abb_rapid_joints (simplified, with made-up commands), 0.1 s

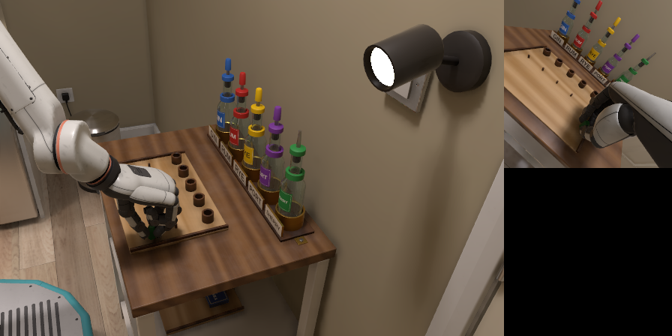R joints 43 16 130 67 35 -128, 483 -223 42, 1 1 -100, 98 17 1, 4, tips 21 54 176, 34 79 178, 9 79 177, -14 57 89, -30 57 80. Torso joints 464. Base. Camera 364 -945 690, 36 75 -56, 91 -40 5
MoveAbsJ [42.6,16.3,130.3,66.6,35.2,-128.4], v10, fine, tool0;
g_MoveTo 3.9;
Set_thumb [20.9,53.7,176.2];
Set_index [34.1,79.0,178.4];
Set_middle [9.1,78.8,177.5];
Set_ring [-13.6,57.3,89.5];
Set_little [-29.9,56.5,80.3];
Set_torso [464.4];
Set_base [0.0,0.0,0.0];

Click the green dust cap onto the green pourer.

MoveAbsJ [41.3,13.0,128.8,60.5,34.7,-117.8], v300, fine, tool0;
g_MoveTo 0.0;
Set_thumb [22.9,65.6,172.2];
Set_index [32.2,70.0,175.4];
Set_middle [8.9,72.8,174.5];
Set_ring [-14.6,57.3,85.4];
Set_little [-29.2,57.1,78.0];
Set_base [0.1,0.0,0.0];
